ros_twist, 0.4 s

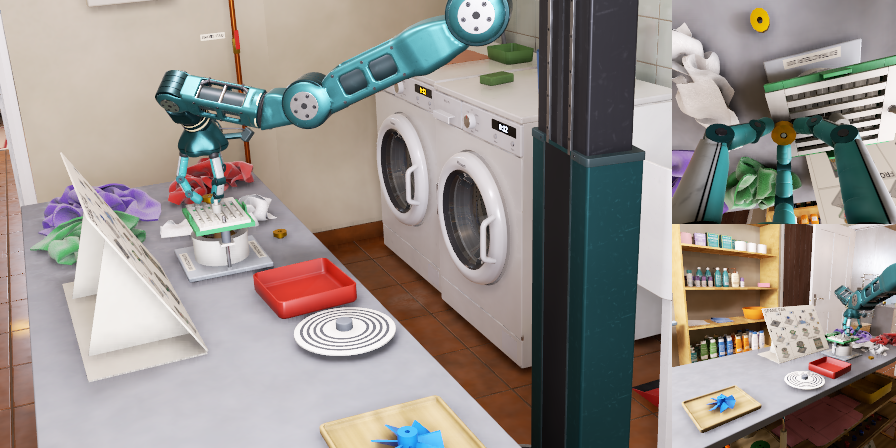R 557 -303 942, 0 1 -100, 57 82 1, 28, tips 0 -22 152, 19 11 152, -19 11 152. Base. Camera 625 1483 1514, -17 -92 -35, -98 20 -7

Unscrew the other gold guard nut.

twist: {linear: {x: 0.000, y: -0.001, z: -0.001}, angular: {x: -0.01, y: 0.00, z: 0.35}}
gripper: {position: 0.009}
thumb: {thumb_x: 0.000, thumb_y: 0.015, thumb_z: -0.007}
index: {index_x: -0.019, index_y: -0.011, index_z: -0.009}
middle: {middle_x: 0.016, middle_y: -0.010, middle_z: -0.008}
cmd_vel: {linear: {x: 0.000, y: 0.000}, angular: {z: 0.000}}
